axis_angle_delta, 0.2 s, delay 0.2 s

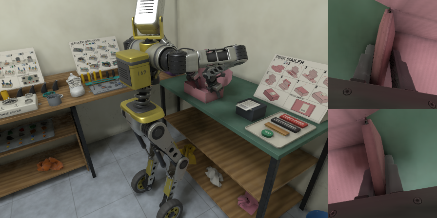R 481 -106 23, 47 -4 -88, -8 -100 0, 9. L 499 120 27, 43 -3 -90, -8 -100 0, 25. Base. Camera -533 -935 642, 49 72 -48, 81 -59 -6

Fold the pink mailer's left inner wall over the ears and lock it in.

right position: 0.1 0.0 -1.1; rotation: -0.01 -0.97 0.26 1.0; gripper: 0.6
left position: 0.2 0.6 0.0; rotation: -0.27 -0.96 0.08 2.6; gripper: 1.2
base: 0.0 0.0 0.0
